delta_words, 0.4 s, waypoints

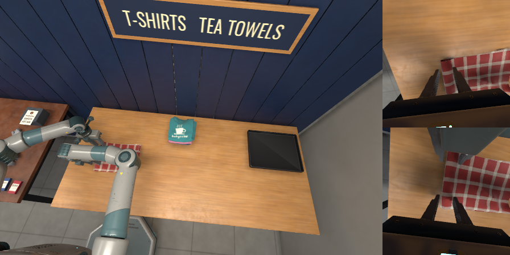R -577 1125 328, 9 99 6, 100 -9 -5, 43. L -574 1126 451, 9 99 -7, 100 -9 -4, 43. Base. Camera 1970, 3 88 47, 100 -4 0

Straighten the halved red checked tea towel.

R down 28 L down 27 B500500500
